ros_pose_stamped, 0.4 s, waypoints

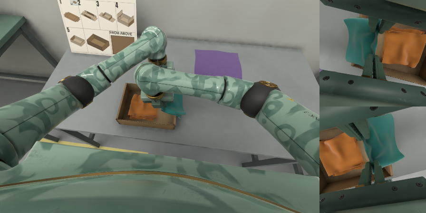R 382 30 893, 15 -17 -97, 3 -98 18, 9. L 456 36 895, -25 -18 -95, -1 98 -19, 4. Base. Head 7 63. Camera 114 9 1400, 45 5 -89, 12 -99 0
right_pose: {position: {x: 0.3822, y: 0.0300, z: 0.8933}, orientation: {x: 0.993, y: 0.019, z: 0.074, w: 0.088}}
right_gripper: {position: 0.0085}
left_pose: {position: {x: 0.4559, y: 0.0364, z: 0.8950}, orientation: {x: -0.007, y: -0.988, z: 0.093, w: 0.126}}
left_gripper: {position: 0.0039}
base: {forward: 0.0000, left: 0.0000, turn_left: 0.000}
head: {pan: 0.120, tilt: 1.099}

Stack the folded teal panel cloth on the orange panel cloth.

right_pose: {position: {x: 0.3821, y: 0.0289, z: 0.8933}, orientation: {x: 0.993, y: 0.019, z: 0.074, w: 0.087}}
right_gripper: {position: 0.0052}
left_pose: {position: {x: 0.4560, y: 0.0354, z: 0.8951}, orientation: {x: -0.007, y: -0.988, z: 0.092, w: 0.126}}
left_gripper: {position: 0.0000}
base: {forward: 0.0000, left: 0.0539, turn_left: 0.000}
